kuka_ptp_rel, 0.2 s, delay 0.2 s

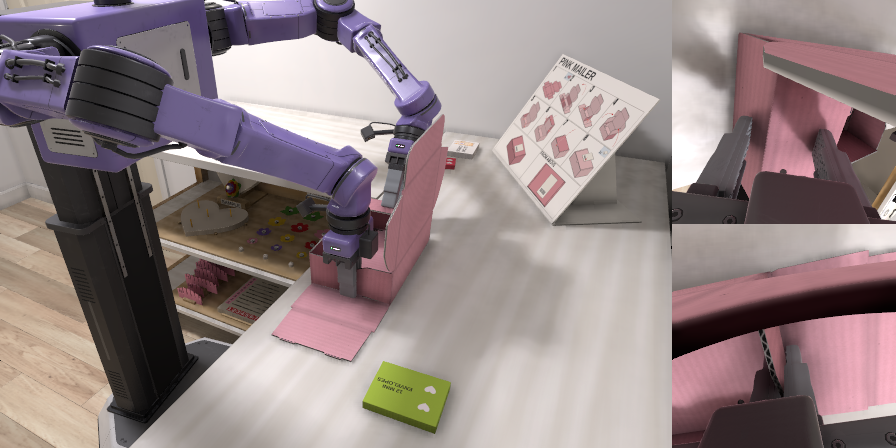R joints 99 24 54 89 -61 -68 85, 516 -106 817, 1 1 -100, -11 -99 -1, 6. L joints 96 40 61 85 -30 -58 31, 538 107 874, -6 -57 -82, -9 -82 57, 56. Torso joints 755. Base. Camera 737 -750 1336, -31 81 -50, 94 34 -3

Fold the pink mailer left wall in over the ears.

R: PTP_REL {A1 0.11, A2 0.04, A3 0.03, A4 0.06, A5 0.10, A6 -0.10, A7 0.01}
R: GRIP(0.4)
L: PTP_REL {A1 4.42, A2 -4.09, A3 -5.45, A4 3.91, A5 -10.89, A6 5.72, A7 10.05}
L: GRIP(50.5)
SET_torso({t1 -1.0})
